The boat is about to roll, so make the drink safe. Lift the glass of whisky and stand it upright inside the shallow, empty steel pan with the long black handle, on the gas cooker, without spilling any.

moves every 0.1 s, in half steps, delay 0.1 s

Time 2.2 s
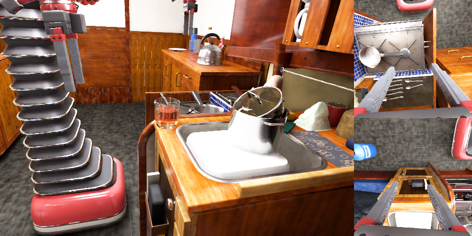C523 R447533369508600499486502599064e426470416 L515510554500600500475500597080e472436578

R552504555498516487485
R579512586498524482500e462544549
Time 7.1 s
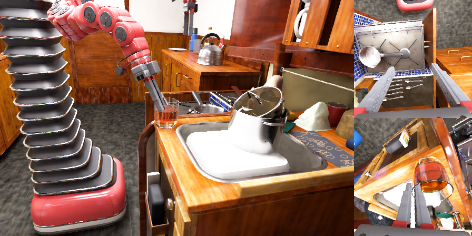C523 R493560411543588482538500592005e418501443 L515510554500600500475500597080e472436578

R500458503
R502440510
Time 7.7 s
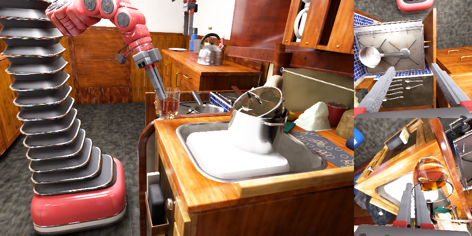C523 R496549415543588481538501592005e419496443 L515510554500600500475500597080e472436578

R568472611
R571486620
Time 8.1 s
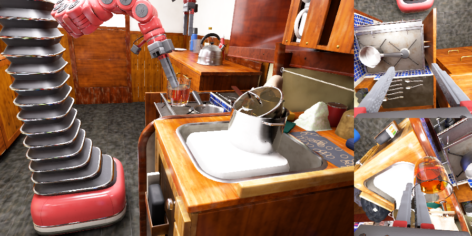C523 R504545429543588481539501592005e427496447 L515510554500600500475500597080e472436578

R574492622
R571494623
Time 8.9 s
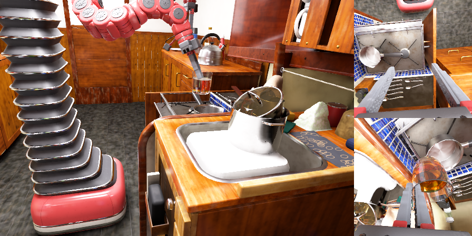C523 R529546468543588481538501592005e453499470 L515510554500600500475500597080e472436578

R545552581
R530558559
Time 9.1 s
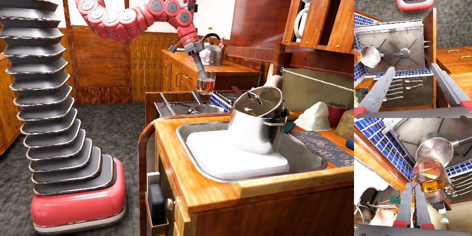C523 R535550479543588481539501592005e460501480 L515510554500600500475500597080e472436578

R514550532
R503538514
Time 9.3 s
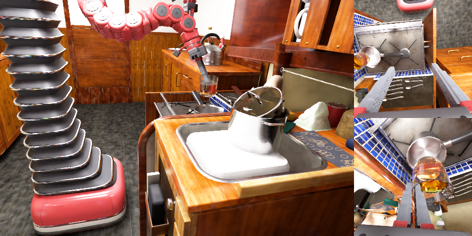C523 R538554483543588481539501592005e460502482 L516510554500600500475500597080e472436578

R500518506
hold
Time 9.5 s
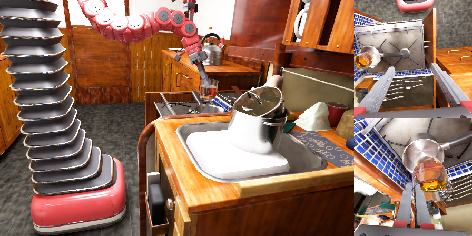C523 R538558485543588482538500592005e461504485 L515510554500600500475500597080e472436578

hold
hold
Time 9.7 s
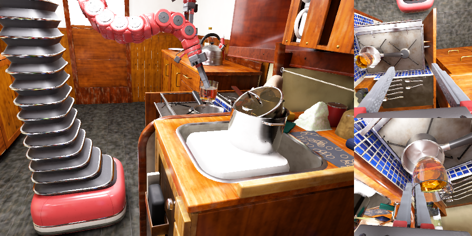C523 R538560485543588482538500592005e460504485 L515510554500600500475500597080e472436578

hold
hold
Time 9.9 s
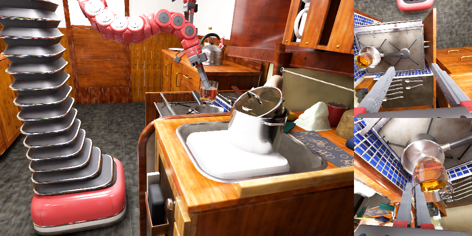C523 R539560485543588482538500592005e460504485 L515510554500600500475500597080e472436578

R501502493501500499500
R505512486
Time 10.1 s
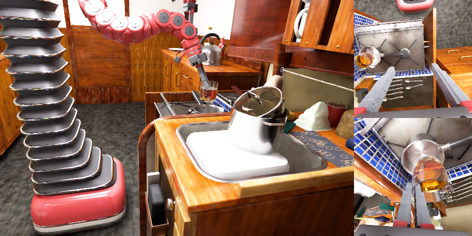C523 R538560485543588482538500592005e460504485 L515510554500600500475500597080e472436578

R507540481
R507562484
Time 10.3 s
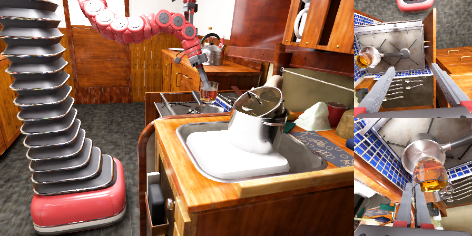C523 R539561484543588482538500592005e461505484 L515510554500600500475500597080e472436578

R503580491
R498584496
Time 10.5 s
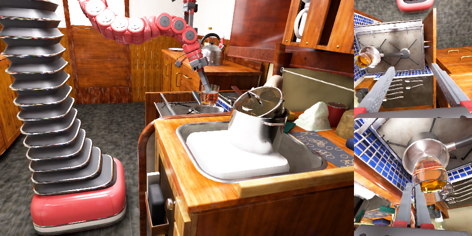C523 R540565482543588482539500592005e461506485 L515510554500600500475500597080e472436578

R494576503
R494568503
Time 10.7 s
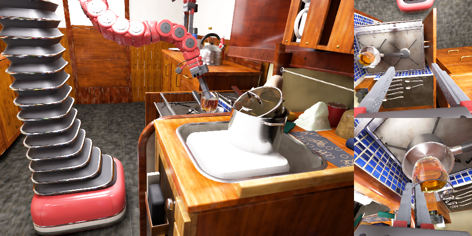C523 R541574481544588482539500592005e461510487 L515510554500600500475500597080e472436578

R494552503
R494542500
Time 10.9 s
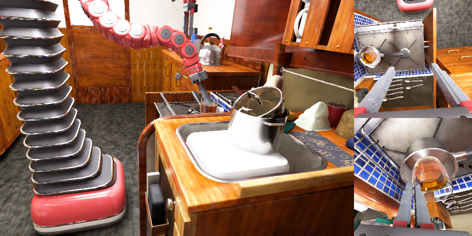C523 R541579481544588482538500592005e461511488 L515510554500600500475500597080e472436578

R494528503
R496518502
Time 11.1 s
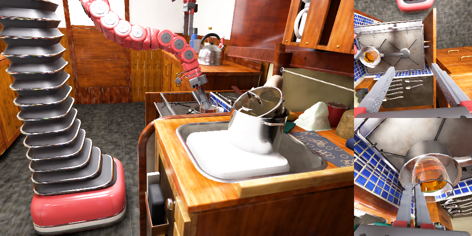C523 R541583481544588482538500592005e461513489 L515510554500600500475500597080e472436578

hold
R497500503
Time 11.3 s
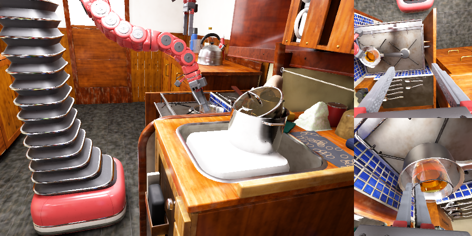C523 R540586481544588482538500592005e461513490 L515510554500600500475500597080e472436578

hold
hold
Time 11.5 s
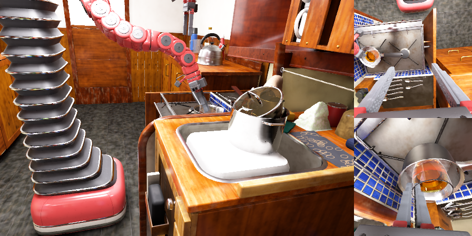C523 R540586481544588482538500592005e461513490 L515510554500600500475500597080e472436578

R499494501
hold
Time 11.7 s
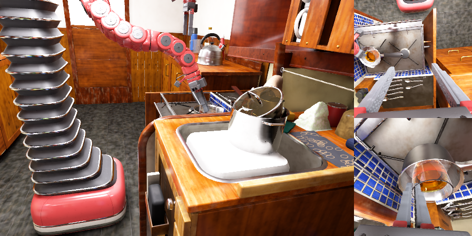C523 R540586481544588483538499592005e461513490 L515510554500600500475500597080e472436578

hold
hold
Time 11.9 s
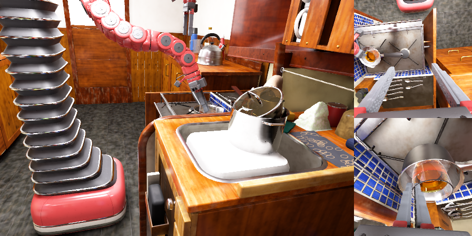C523 R540586482543588482538500592005e461513490 L515510554500600500475500597080e472436578

R499496499500500500515
hold
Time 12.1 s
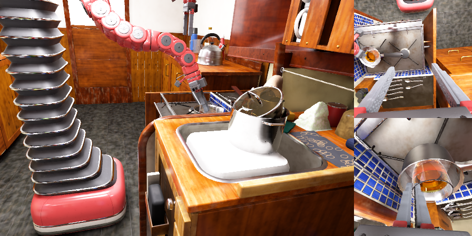C523 R540586482543588482538500592005e461513490 L515510554500600500475500597080e472436578

hold
R499498501
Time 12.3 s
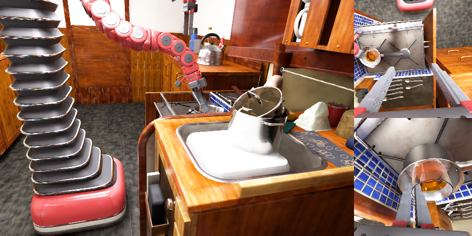C523 R540586481543588482538500592013e462513490 L515510554500600500475500597080e472436578

R499496501
R497490503
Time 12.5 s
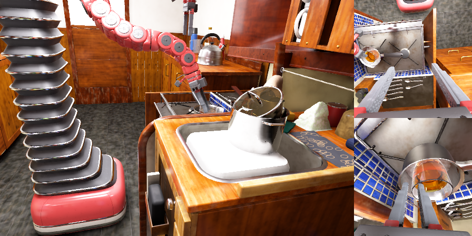C523 R540585481543588482538500592020e462513490 L515510554500600500475500597080e472436578

R496476502499500499512
R496454502
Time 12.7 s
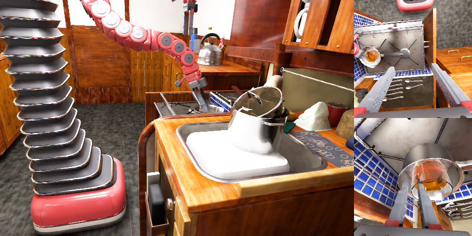C523 R540585482543588482538500592020e462513490 L515510554500600500475500597080e472436578

R493432499500500500522
R483412498
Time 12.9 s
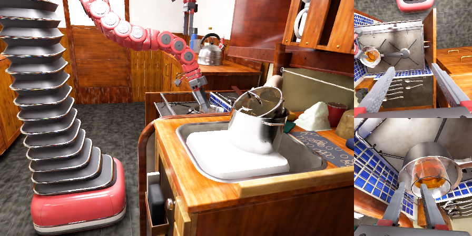C523 R540583482544588482538500592032e461513489 L515510554500600500475500597080e472436578

R472404498500500500530
R460410498
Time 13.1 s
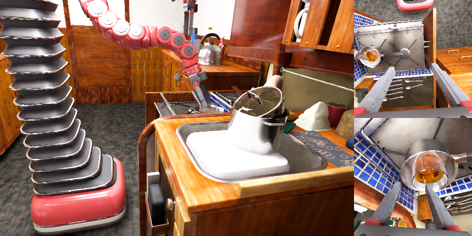C523 R539576482544588482538500592054e460511487 L515510554500600500475500597080e472436578

R458428498500500500512
R462450497
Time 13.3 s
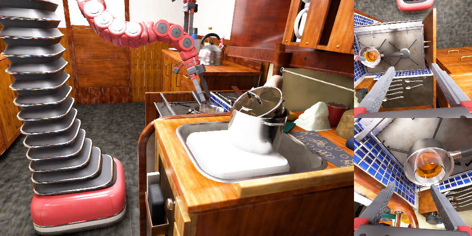C523 R537569481544588482538500592076e457509484 L515510554500600500475500597080e472436578

R472470498
hold
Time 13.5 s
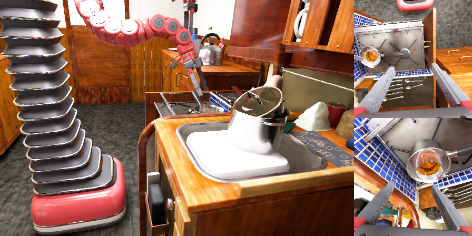C523 R533564481544588482538500592080e455508482 L515510554500600500475500597080e472436578

hold
R497496500
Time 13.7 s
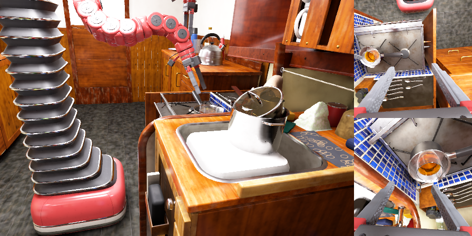C523 R532562481544588482538500592080e454507481 L515510554500600500475500597080e472436578

hold
hold
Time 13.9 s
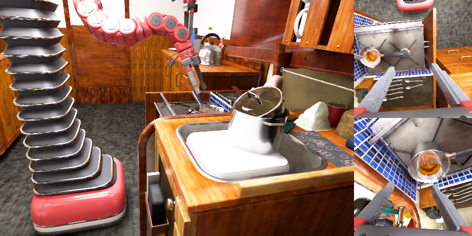C523 R532562481544588482538500592080e454507481 L515510554500600500475500597080e472436578

hold
hold
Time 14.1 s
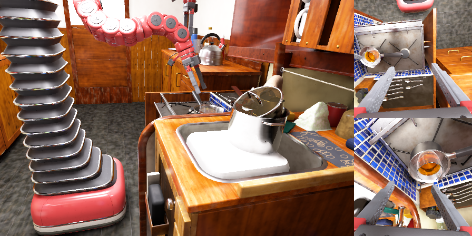C523 R532562481544588482538500592080e454507481 L515510554500600500475500597080e472436578

hold
hold
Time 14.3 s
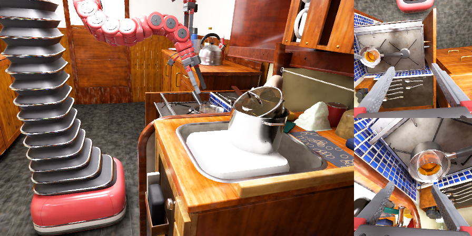C523 R532562481544588482538500592080e454507481 L515510554500600500475500597080e472436578

hold
hold
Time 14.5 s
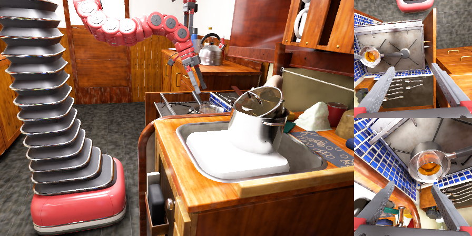C523 R532562481544588482538500592080e454507481 L515510554500600500475500597080e472436578

hold
hold
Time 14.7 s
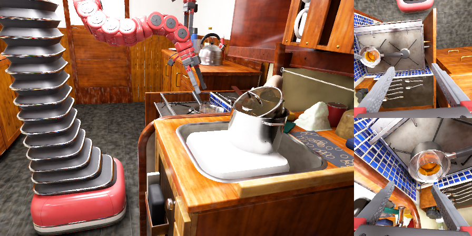C523 R532562481544588482538500592080e454507481 L515510554500600500475500597080e472436578

hold
hold
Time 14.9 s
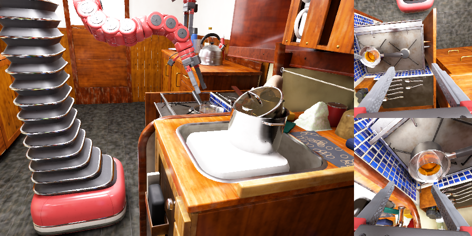C523 R532562481544588482538500592080e454507481 L515510554500600500475500597080e472436578

hold
hold
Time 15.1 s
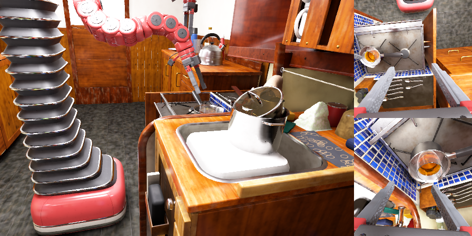C523 R532562481544588482538500592080e454507481 L515510554500600500475500597080e472436578

hold
hold
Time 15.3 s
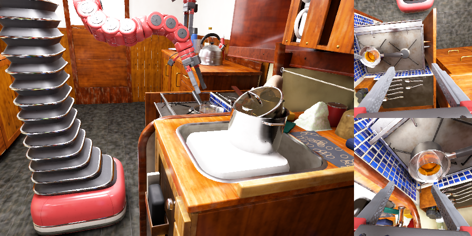C523 R532562481544588482538500592080e454507481 L515510554500600500475500597080e472436578

done
